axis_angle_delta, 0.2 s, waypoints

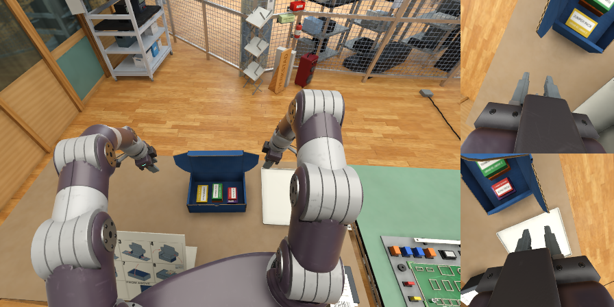R 489 -327 209, 18 10 -98, 85 -52 11, 30. L 616 127 198, 18 -17 -97, -98 -6 -17, 33. Base. Camera 18 -23 917, 61 -18 -77, -29 -96 0

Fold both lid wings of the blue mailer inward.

right position: 4.1 -0.9 -0.6; rotation: -0.08 -0.10 0.99 15.3
left position: 2.8 -5.5 0.4; rotation: 0.00 -0.20 -0.98 19.3
base: 0.0 -0.1 0.1
